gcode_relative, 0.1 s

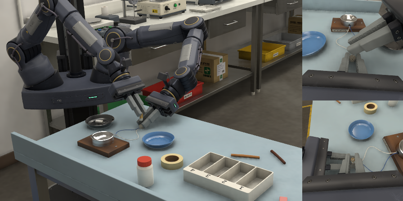R 611 206 59, 63 36 -68, 50 -87 0, 11. L 609 212 17, 44 -77 -47, -87 -50 0, 16. Camera 2027 35 627, -93 14 -35, 16 98 -5

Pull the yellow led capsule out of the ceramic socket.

T1 G91 G1 X0.1 Y-0.2 Z6.8 A0.0 B0.0 C0.0 S0.0
T2 G91 G1 X0.0 Y0.0 Z0.0 A0.0 B0.0 C0.0 S0.0
